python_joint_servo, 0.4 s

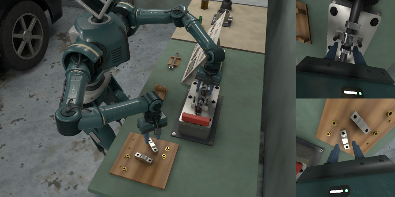R joints 89 73 -93 118 -92 86 91, 383 -320 917, -1 1 -100, -72 -70 0, 40. L joints 104 -1 -116 54 -59 85 -42, 534 5 957, -13 4 -99, 99 0 -13, 47. Torso joints 374. Base. Camera 616 -1061 1823, -24 71 -66, 95 32 0
right.servo_j([1.551, 1.275, -1.630, 2.061, -1.601, 1.503, 1.584])
right.gripper.move(0.040)
left.servo_j([1.815, -0.011, -2.023, 0.946, -1.028, 1.480, -0.737])
left.gripper.move(0.047)
torso.move(0.374)
base.move(0.000, 0.000, 0.000)

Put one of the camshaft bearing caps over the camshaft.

left.servo_j([1.827, -0.013, -2.015, 0.936, -1.022, 1.499, -0.741])
